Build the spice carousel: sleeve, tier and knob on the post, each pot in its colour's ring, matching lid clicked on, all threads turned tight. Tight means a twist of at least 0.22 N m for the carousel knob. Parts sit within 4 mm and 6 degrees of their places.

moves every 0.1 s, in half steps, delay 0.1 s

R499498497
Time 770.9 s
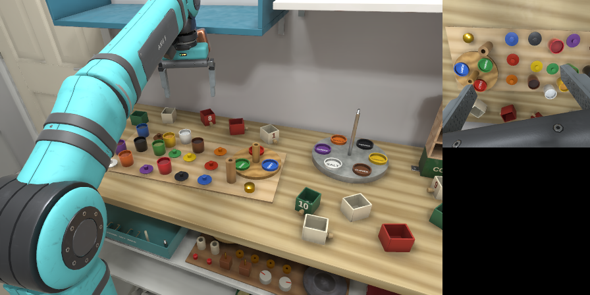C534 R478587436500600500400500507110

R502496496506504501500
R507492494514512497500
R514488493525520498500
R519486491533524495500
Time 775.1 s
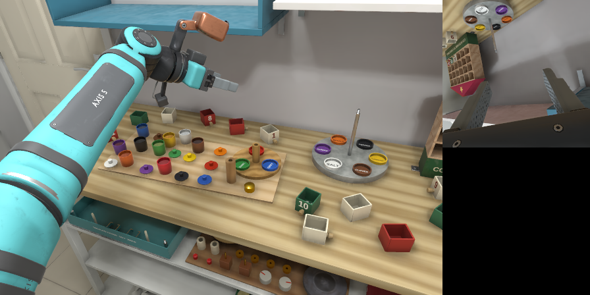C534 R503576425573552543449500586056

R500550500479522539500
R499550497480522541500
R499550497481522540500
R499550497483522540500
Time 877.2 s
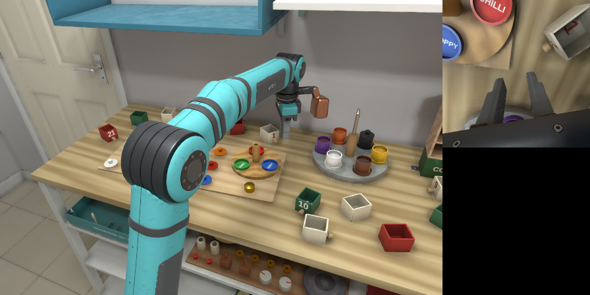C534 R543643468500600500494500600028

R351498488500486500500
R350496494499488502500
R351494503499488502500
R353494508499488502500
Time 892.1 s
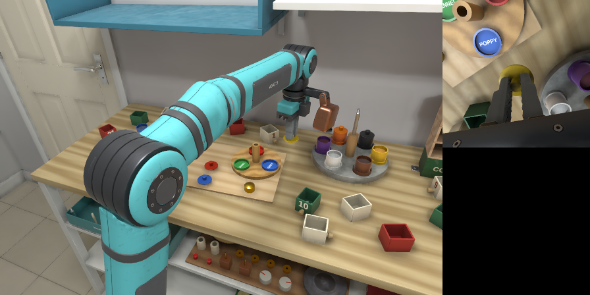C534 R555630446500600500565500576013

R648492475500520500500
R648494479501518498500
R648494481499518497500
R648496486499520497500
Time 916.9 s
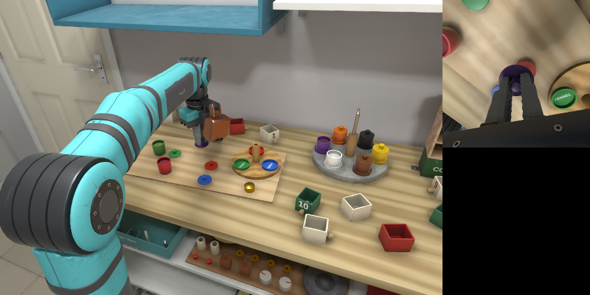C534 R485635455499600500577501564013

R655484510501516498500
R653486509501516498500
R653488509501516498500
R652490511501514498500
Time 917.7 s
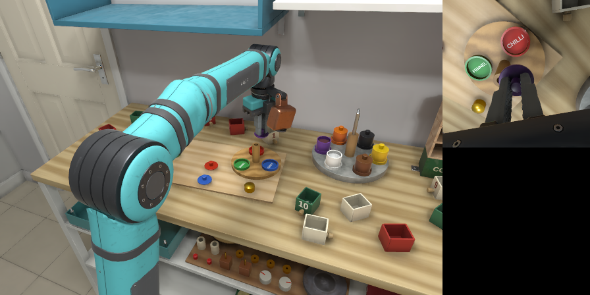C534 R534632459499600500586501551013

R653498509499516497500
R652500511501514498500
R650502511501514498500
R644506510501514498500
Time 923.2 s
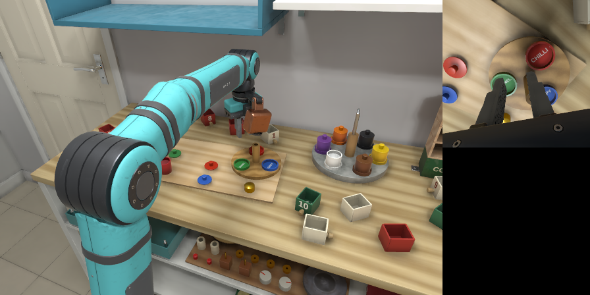C534 R508635461501600500590499543028

R351502497499496502500
R351502497500496500500
R351502497502494501500
R351502497
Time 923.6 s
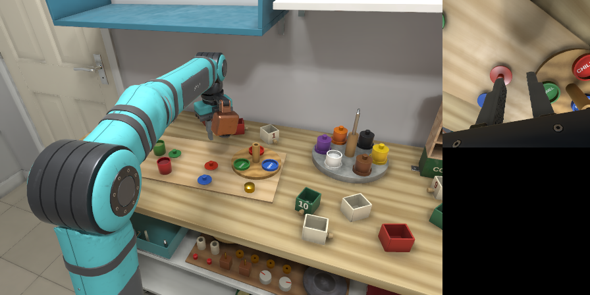C534 R485636461501600500589499545028

R350504498501494503500
R350504498
R350504498499494502500
R353504497
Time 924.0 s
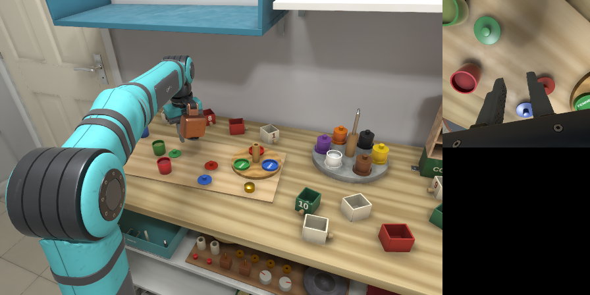C534 R462637461501600500588499548028

R353504497499494502500
R353504497
R350504498499494502500
R350504498
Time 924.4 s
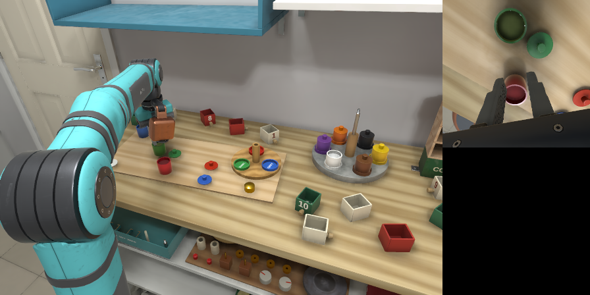C534 R439638461501600500587500550028

R350504498502494501500
R352504499
R355504498501496503500
R363512500499496502500
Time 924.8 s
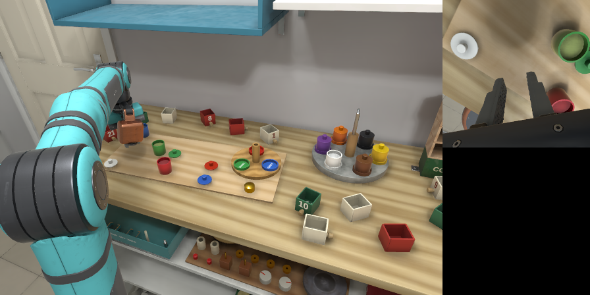C534 R415639461501600500585499552028

R376522499499496502500
R409532498
R444536500
R472528499
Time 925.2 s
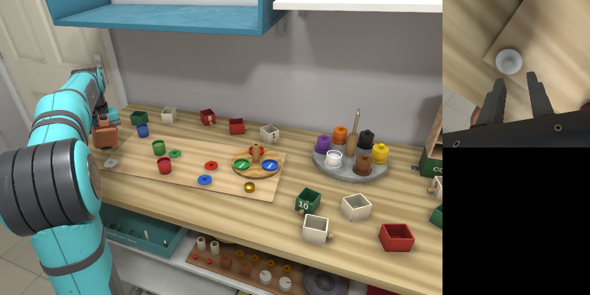C534 R399643461501600500584499554028

hold
hold
hold
hold
hold
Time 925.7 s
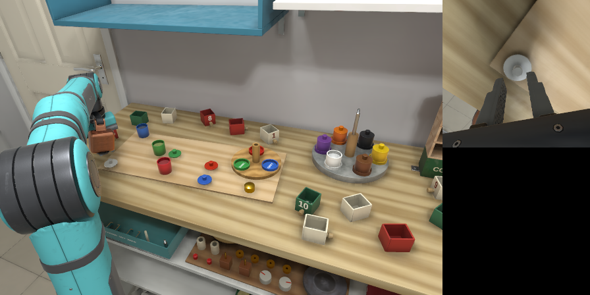C534 R397646461500600500584500554028

hold
R505498498
R507498499
hold
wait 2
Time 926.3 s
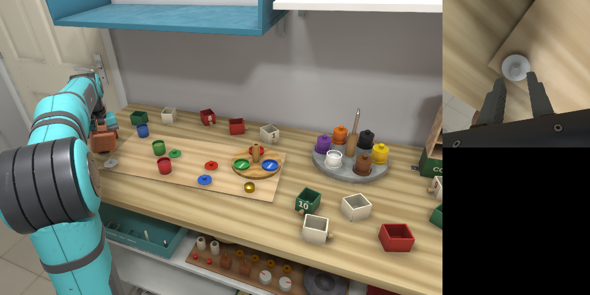C534 R398646461500600500584500554028

R501508498
R501520498
R501538498
R501550498
R502548496
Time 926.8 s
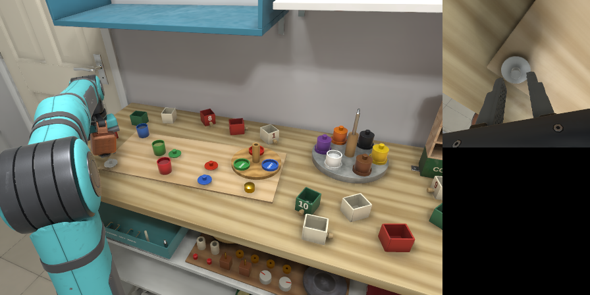C534 R398650461500600500584500554028

R501538498
R502522496
hold
hold
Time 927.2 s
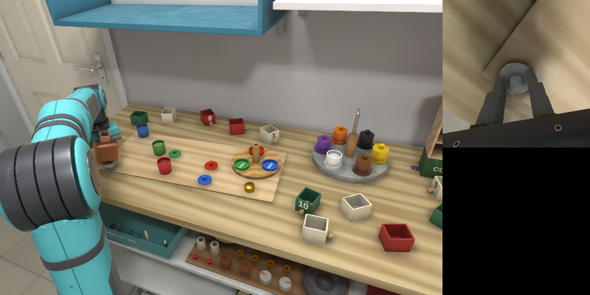C534 R398656461500600500584500554028

R503498499500498500472
hold
hold
hold
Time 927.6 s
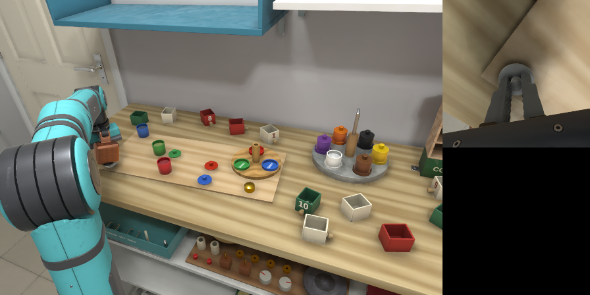C534 R398656461500600500584500554014

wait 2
R503480497
R508462497
R527436494
R552422492
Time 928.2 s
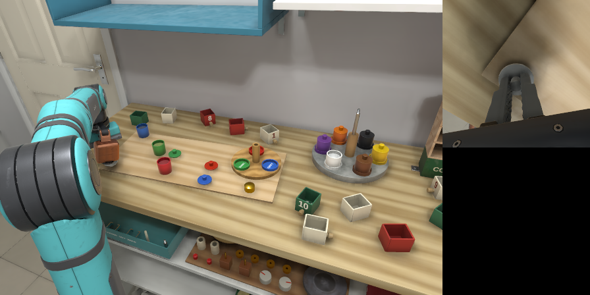C534 R399653461500600500584500554013

R588428488
R617446485
R638466483
R647476483
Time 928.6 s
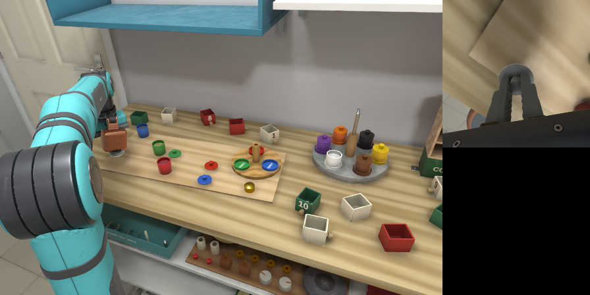C534 R412643459500600500584500554013

R649478482
R651480483
R652482481
R652484481
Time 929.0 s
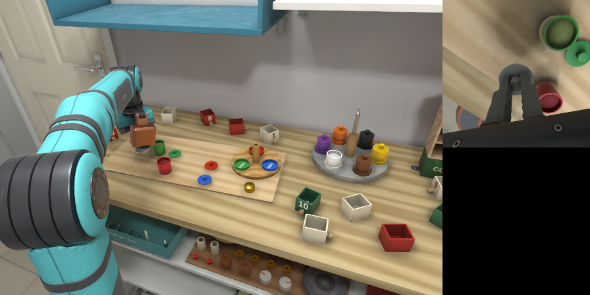C534 R435640457499600500584501554013

R652484481
R652484481
R652482481
R654482482
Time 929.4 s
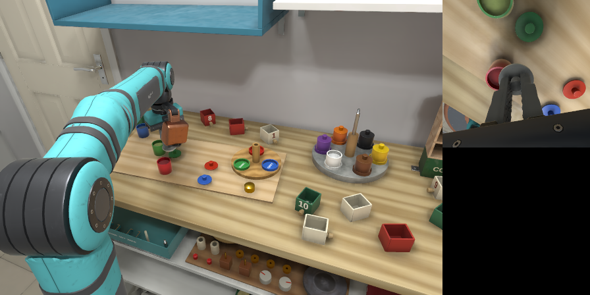C534 R459638454499600500584501554013

R654484482
R652484481
R652486481
R652484481
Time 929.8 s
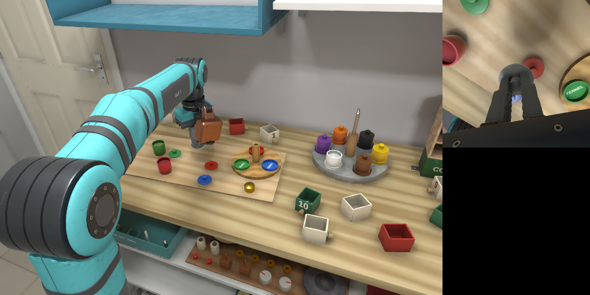C534 R483635452499600500584501554013

R651486483
R651488483
R651490483
R652490481
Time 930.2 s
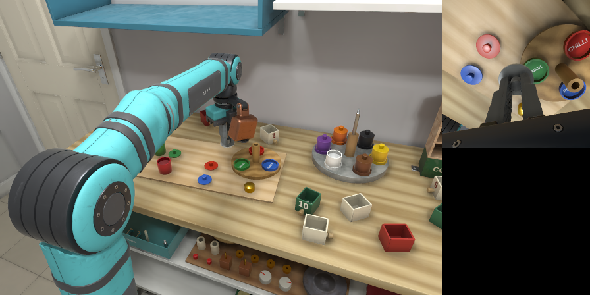C534 R506633449499600500584501554013

R654492482
R653494483
R653494483
R651496483
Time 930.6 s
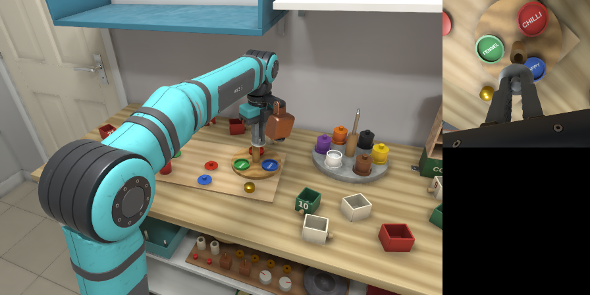C534 R530632447499600500584501554013

R651496483
R651498483
R649498482
R649500482
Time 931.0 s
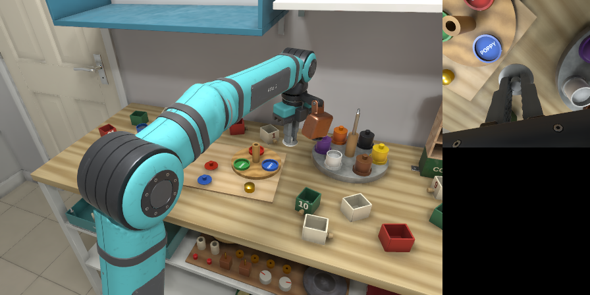C534 R554632444499600500584501554013

R643506481
R632514483
R600524486
R565530491
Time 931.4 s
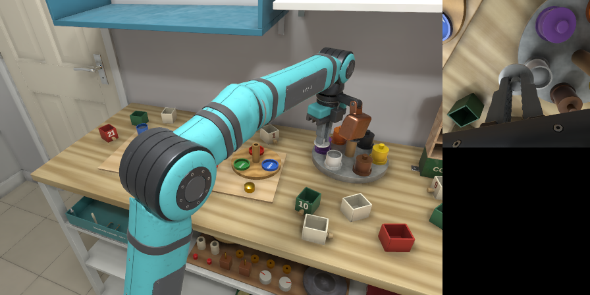C534 R576634442499600500584501554013

R533524495
hold
hold
hold
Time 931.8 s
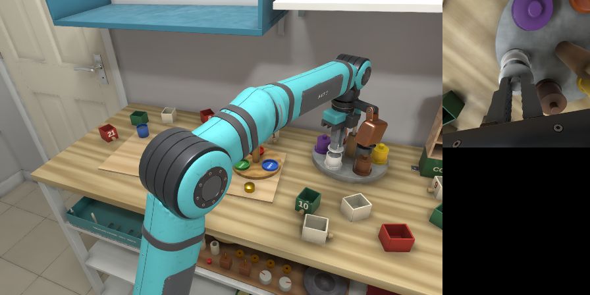C534 R583637441500600500584500554013

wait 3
R494496498
R492496499
hold
hold
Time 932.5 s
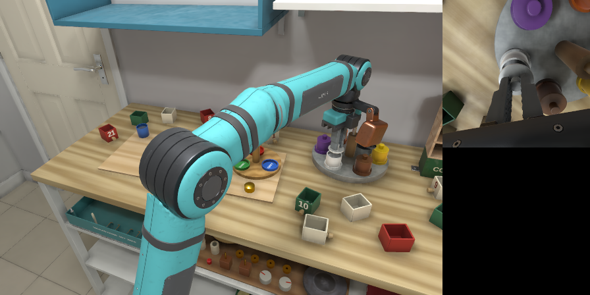C534 R582638441500600500584500554013

hold
hold
R499506497
R499516497
R499522497
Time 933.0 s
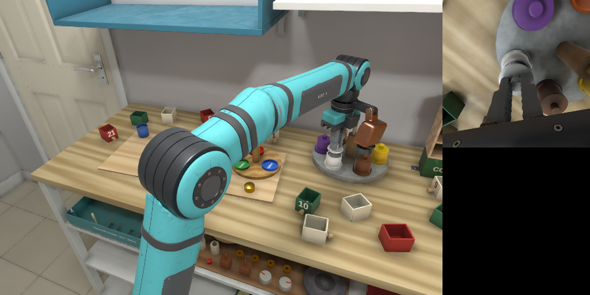C534 R582638441500600500584500554013

R499524497
R498522499
R498522499
R498524499
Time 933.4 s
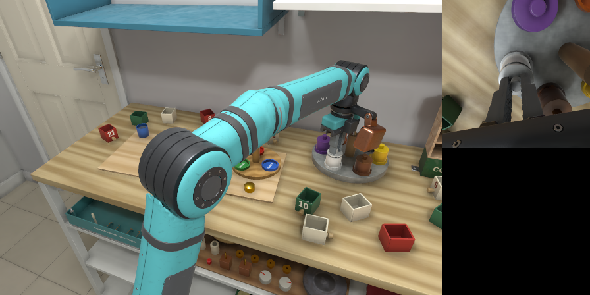C534 R582642441500600500584500554013

R498524499
R498524499
hold
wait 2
R498512499
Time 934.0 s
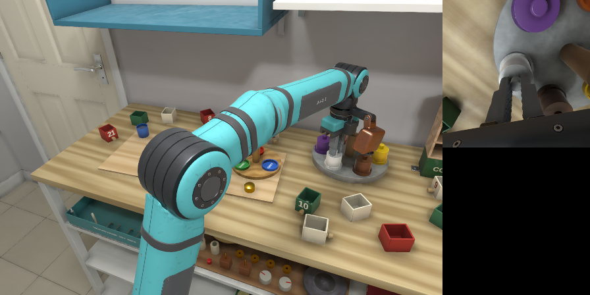C534 R582643441500600500584500554013

R498500499500500500512
R498498499
hold
R497496497
hold
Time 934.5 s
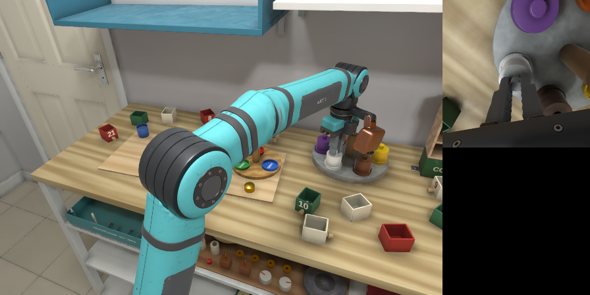C534 R582643441500600500584500554013

hold
R497492497
R494480498502500501500
R487464501504500502515
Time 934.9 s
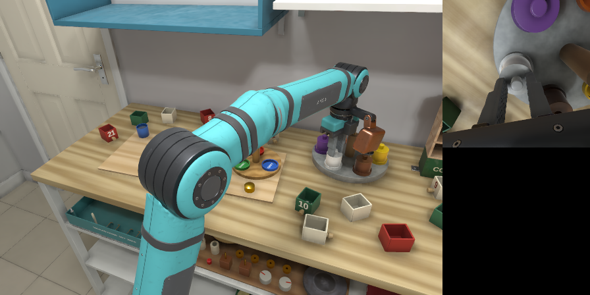C534 R582643441500600500584500554025

R463448506510498507500
R433444514519494512500
R399454522527490518500
R373470528534488523500
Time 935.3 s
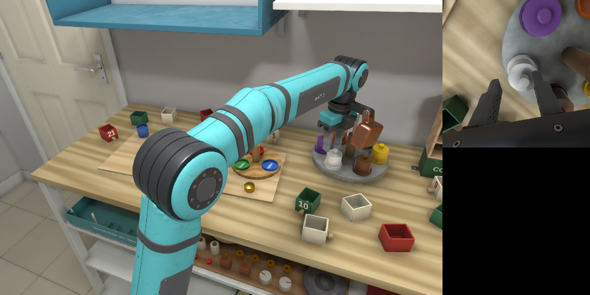C534 R576636443496600506583500556040

R357482529538486527500
R348486530539486530500
R345488531540486533500
R345488531540486533500
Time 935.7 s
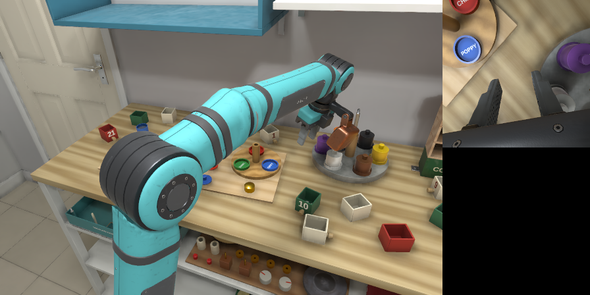C534 R554633447481595524579500562040

R346488529540486535500
R353490528536486533500
R378494521530488526500
R410498516522492520500
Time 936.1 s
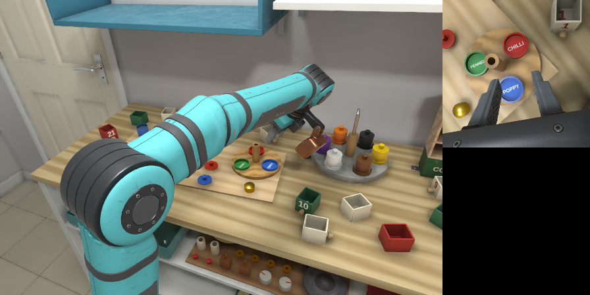C534 R531632452463584540574500567040

R444500508514494513500
hold
hold
hold
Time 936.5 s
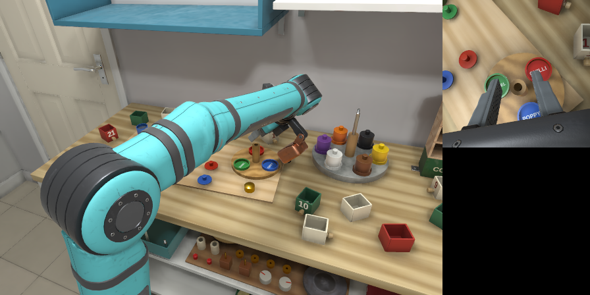C534 R522632454456577545572500570040

hold
hold
R496510498
R496524498
R496546498
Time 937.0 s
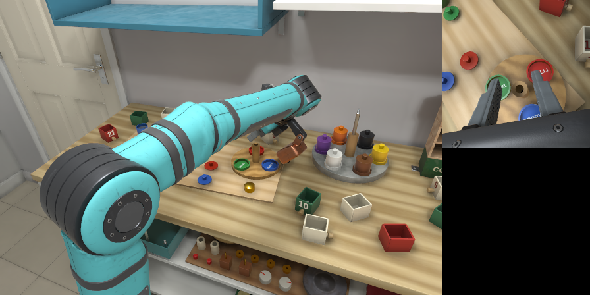C534 R522633454456577546572500570040

R497560497
R497568497
R497568497
R498558499
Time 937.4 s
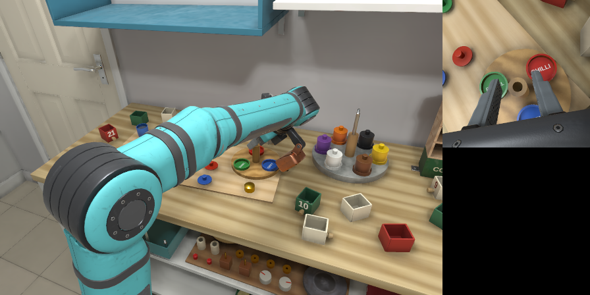C534 R522642454456577546572500570040

R498544499
hold
R499512497
hold
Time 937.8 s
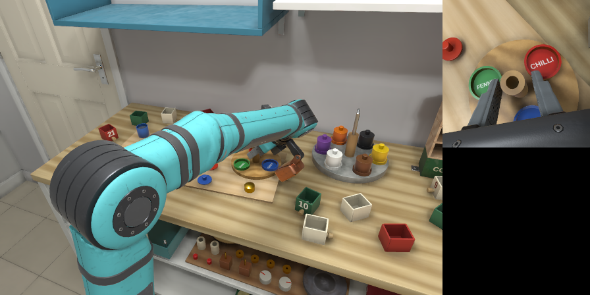C534 R522649454456577546572500570040

R499500497500500500460
hold
hold
hold
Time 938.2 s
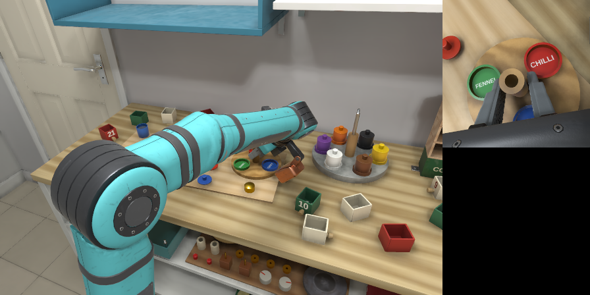C534 R522650454455577546572500570024

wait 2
R498480499
R498460499
R501424498500502500500
R507392499500506500500
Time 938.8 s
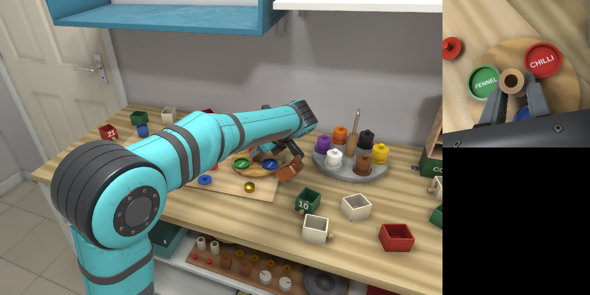C534 R522647454456577545572500570023

R518368499500510500500
R530360500502518501500
R550368500502528501500
R569384502502536501500
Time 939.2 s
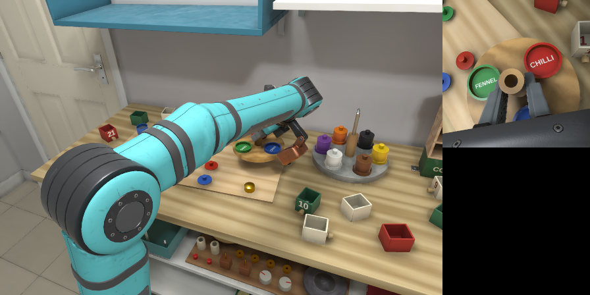C534 R525628454459577548576500565023

R582408503500544500500
R591430502501548498500
R594444504501550498500
R595450502501550498500
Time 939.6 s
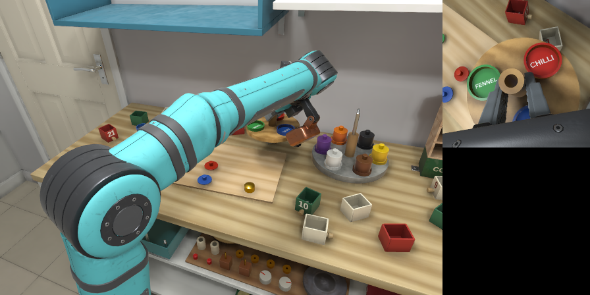C534 R538614455471577556589501546023

R598452501502550501500
R598456501502550501500
R598458499503550499500
R598460499501552498500
